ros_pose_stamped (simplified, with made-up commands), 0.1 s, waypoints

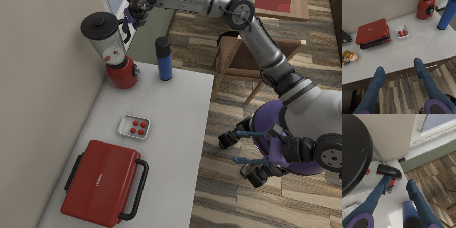R 495 -772 1211, 24 -52 -82, -97 -15 -19, 38. L 435 -109 1208, 52 -53 -67, -72 -69 -1, 70. Camera 658 -131 1725, -18 -34 -92, -85 52 -3
right_pose: {position: {x: 0.4948, y: -0.7721, z: 1.2106}, orientation: {x: 0.708, y: -0.640, z: 0.277, w: 0.115}}
right_gripper: {position: 0.0376}
left_pose: {position: {x: 0.4353, y: -0.1090, z: 1.2085}, orientation: {x: 0.839, y: -0.362, z: 0.375, w: 0.156}}
left_gripper: {position: 0.0699}

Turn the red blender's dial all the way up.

right_pose: {position: {x: 0.4769, y: -0.7437, z: 1.2256}, orientation: {x: 0.743, y: -0.578, z: 0.282, w: 0.184}}
left_pose: {position: {x: 0.4358, y: -0.1093, z: 1.2083}, orientation: {x: 0.842, y: -0.356, z: 0.374, w: 0.157}}
